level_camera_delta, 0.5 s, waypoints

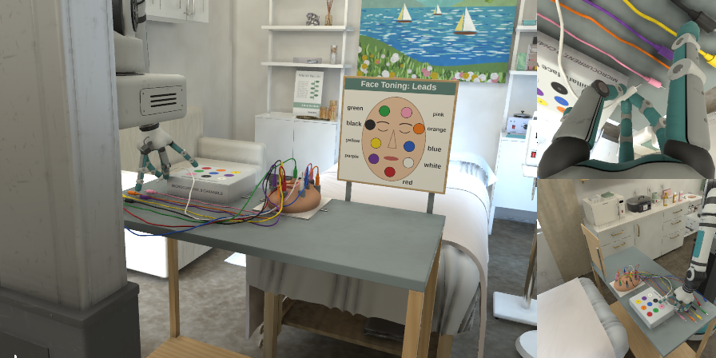R -312 363 1415, 21 97 16, -60 0 80, 10, tips 0 -13 146, 98 -32 141, 7 10 145, -7 10 146, -96 -31 143. Base. Camera 430, 1 25 97, 100 -3 0

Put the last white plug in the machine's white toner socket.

R503514504500500500490t500503498i506499496m499497499r498499501l501500500 B500500500
